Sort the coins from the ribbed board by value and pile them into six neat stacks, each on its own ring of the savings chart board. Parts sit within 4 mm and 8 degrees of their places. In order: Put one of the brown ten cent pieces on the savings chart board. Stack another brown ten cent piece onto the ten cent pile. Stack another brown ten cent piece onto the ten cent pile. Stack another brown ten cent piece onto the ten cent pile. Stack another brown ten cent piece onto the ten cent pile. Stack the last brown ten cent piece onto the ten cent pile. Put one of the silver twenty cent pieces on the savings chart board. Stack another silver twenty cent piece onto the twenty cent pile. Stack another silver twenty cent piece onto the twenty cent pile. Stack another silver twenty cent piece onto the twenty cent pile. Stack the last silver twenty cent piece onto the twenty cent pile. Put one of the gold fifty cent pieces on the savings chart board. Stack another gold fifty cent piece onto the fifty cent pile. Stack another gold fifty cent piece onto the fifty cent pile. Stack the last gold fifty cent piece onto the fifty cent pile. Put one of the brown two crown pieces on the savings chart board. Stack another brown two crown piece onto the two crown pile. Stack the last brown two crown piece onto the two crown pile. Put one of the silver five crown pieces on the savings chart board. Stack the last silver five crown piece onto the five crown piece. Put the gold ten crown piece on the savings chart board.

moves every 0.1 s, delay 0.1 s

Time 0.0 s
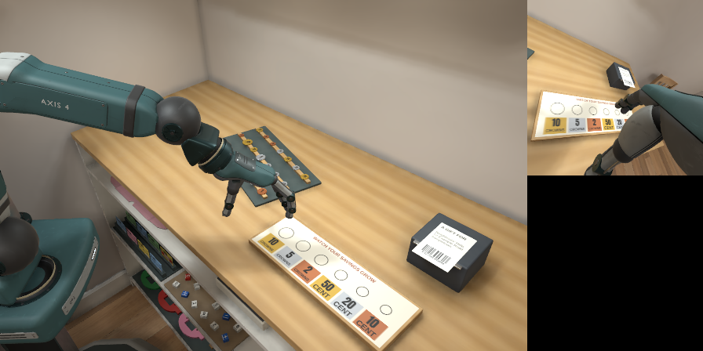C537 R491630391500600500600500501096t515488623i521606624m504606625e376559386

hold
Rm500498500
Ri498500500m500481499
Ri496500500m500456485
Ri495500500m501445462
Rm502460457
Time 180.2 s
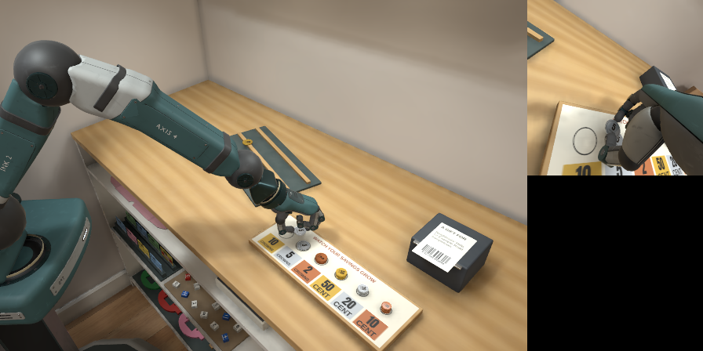C537 R513668410500600500599500513013t517527607i518566608m506545564e417560393

R503504491499501500500t499501499i500497499m500500501
hold
Rm500499502
Rt500501499m500499502
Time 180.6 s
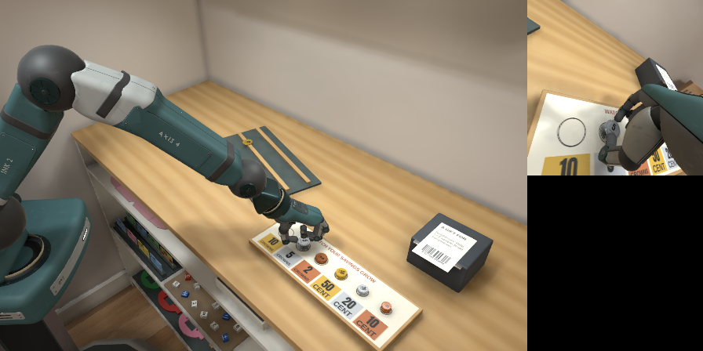C537 R514669405500600500599500511013t517527607i518566608m506545564e419561391

hold
R499504499
R499507499
R500507500
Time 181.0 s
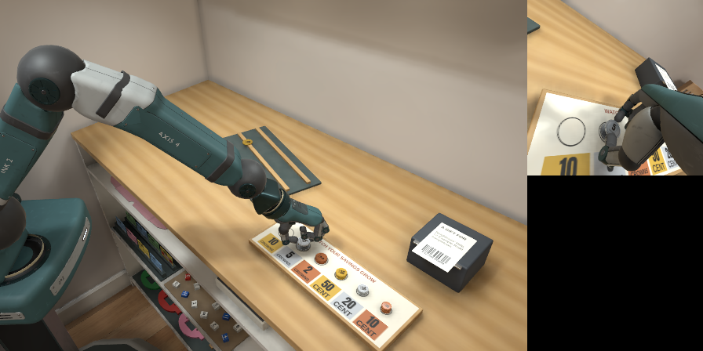C537 R514670405500600500599500511013t517527607i517566608m506544566e419561391

R500505500
Ri500499500
Rt500499500i500501500
Rt500497500i500503500
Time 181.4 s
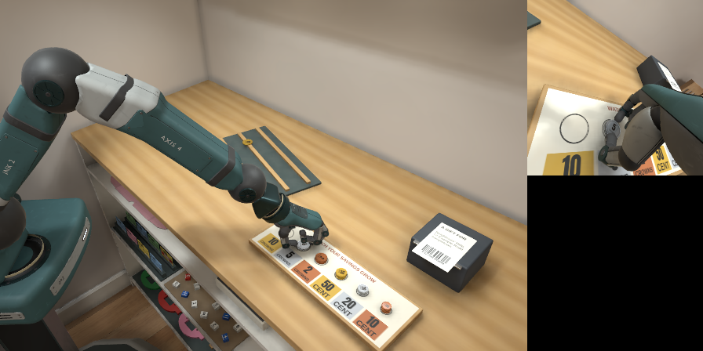C537 R514672405500600500599500511013t517527607i517566608m506544566e420562391

hold
Rt500499500m500500502
R500499500t499498500i499504500m500500505
R500496500m500500506
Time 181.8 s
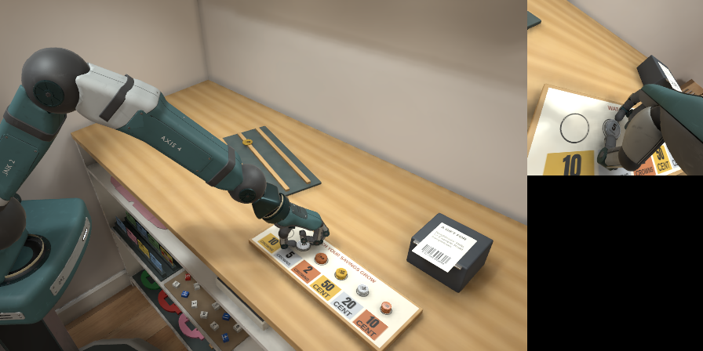C537 R514672405500600500599500511017t517524606i517569608m506544567e420562391

R500492501t500498500m500500505
R499489504500499500500i500500499m500500503
R497488509500498500500
R494488519500497500500m500500501
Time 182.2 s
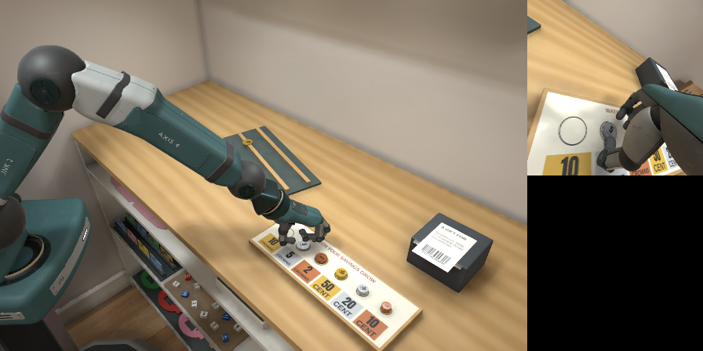C537 R514669406500600500599500511020t517522606i517572608m506544573e418561391

R490489529500495500500
R487493539500492500500
R485497545500491500500
R484500548500491500500
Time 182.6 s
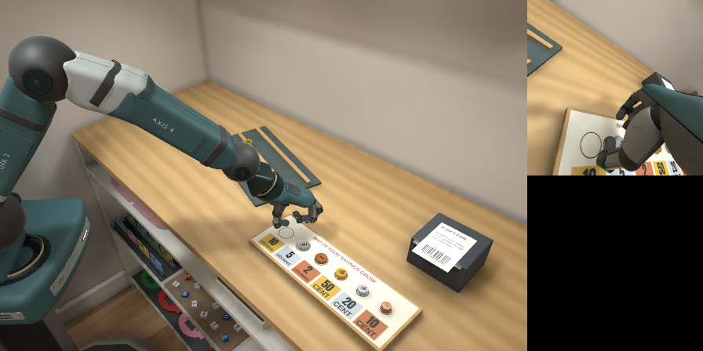C537 R510665417500600500598500519020t517522606i517571607m506544574e414558395

R484501549500490500500
R483500550500490500500
R483500550501490500500
R483500550501491500500
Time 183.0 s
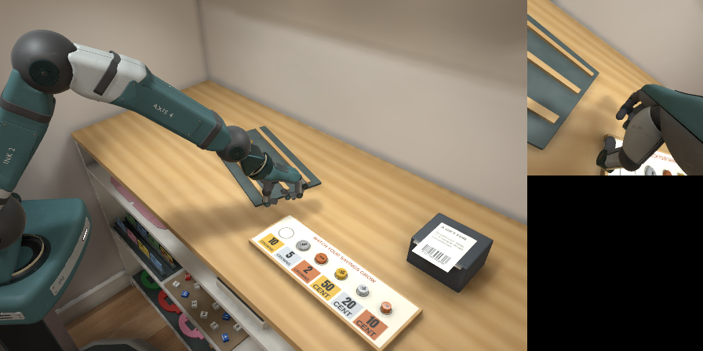C537 R504665437500600499594500533020t517522606i517571607m506544574e412558402

R483500550500491500500
R483500550500490500500
R483500550500491500500
R483500550501491500500
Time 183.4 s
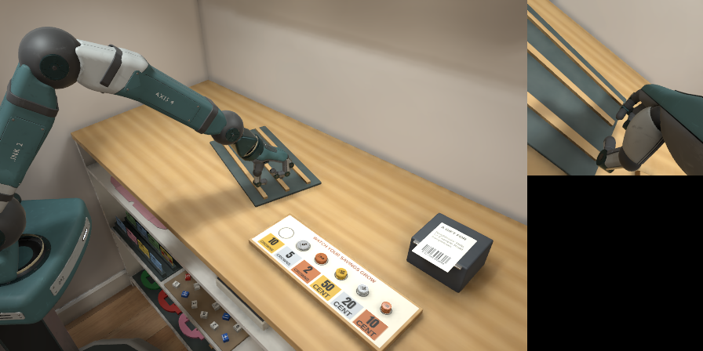C537 R497665458500600500588500547020t517522606i517571607m506544574e411559409

R483500550500491500500
R483500550500491500500
R483500550501491500500
R483500549501492500500
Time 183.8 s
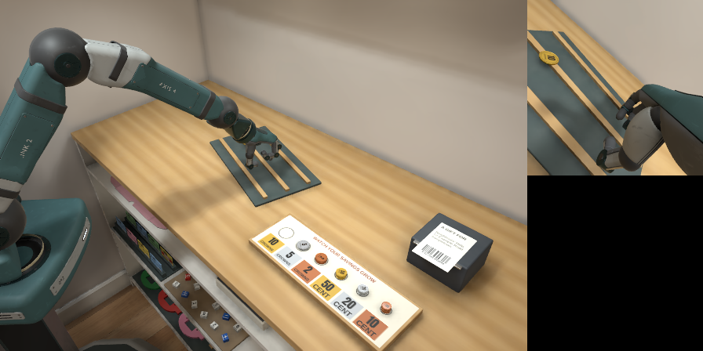C537 R491665479500600499581500558020t517522606i517571607m506544574e410562418

R483500549500492500500
R483503549500492500500
R483506548501492500500
R484508542501494500500
